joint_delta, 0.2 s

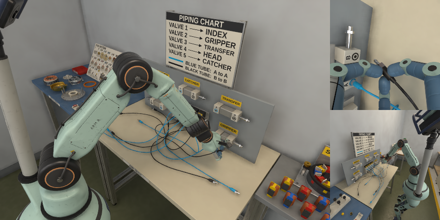R joints 24 32 106 -74 -4 -104, 574 -253 96, 56 -21 -80, -73 33 -60, 10, tips 0 -13 132, 13 5 132, -11 6 132. Torso joints 289. Base. Camera -125 -561 799, 61 58 -55, 69 -72 0

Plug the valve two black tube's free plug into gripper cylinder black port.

R518521478468429442490t500500500i493499495m507500496 B500500500
